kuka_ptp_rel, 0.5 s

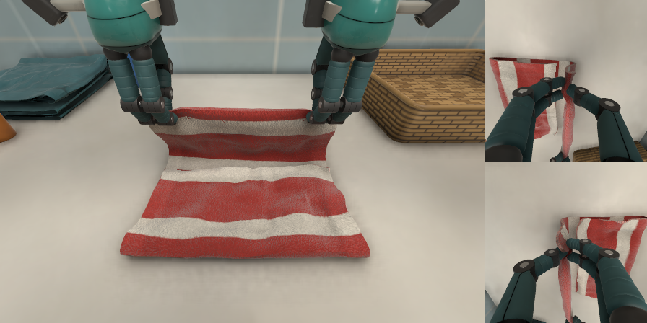R joints 85 50 -77 110 76 -81 -101, 447 -105 110, 16 -1 -99, -99 -1 -16, 0, tips 0 -6 143, 12 8 145, -12 8 144. L joints 84 50 -75 110 -103 83 78, 443 106 112, 15 1 -99, 99 0 15, 0, tips 0 8 143, 12 -8 144, -12 -10 145. Torso joints 482. Base. Head 0 42. Camera 192 0 245, 74 0 -67, 0 -100 0

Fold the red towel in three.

R: PTP_REL {A1 -1.74, A2 1.85, A3 -1.27, A4 10.91, A5 -6.86, A6 -0.56, A7 9.50}
L: PTP_REL {A1 -2.04, A2 1.80, A3 -1.27, A4 11.36, A5 -6.94, A6 0.64, A7 9.75}
